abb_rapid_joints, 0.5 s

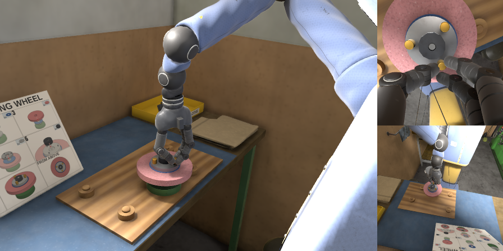R joints 125 28 -120 126 -68 20 -67, 593 -121 137, -4 -8 -100, -35 -93 9, 0, tips 0 -13 176, 15 16 178, -15 4 175. Torso joints 642. Base. Camera 55 510 632, 56 -71 -42, -76 -64 7
MoveAbsJ [125.3,28.4,-119.8,126.0,-67.9,20.4,-67.4], vmax, fine, tool0;
g_MoveTo 0.0;
Set_thumb [0.0,-12.6,175.6];
Set_index [15.2,15.6,178.1];
Set_middle [-15.2,4.0,175.2];
Set_torso [641.6];
Set_base [0.0,0.0,0.0];

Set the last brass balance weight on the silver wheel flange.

MoveAbsJ [124.6,28.2,-119.8,125.8,-67.8,19.9,-66.1], vmax, fine, tool0;
Set_thumb [0.0,-9.5,174.5];
Set_index [15.2,7.6,175.1];
Set_middle [-15.2,6.0,176.2];
Set_base [0.0,-0.1,0.0];
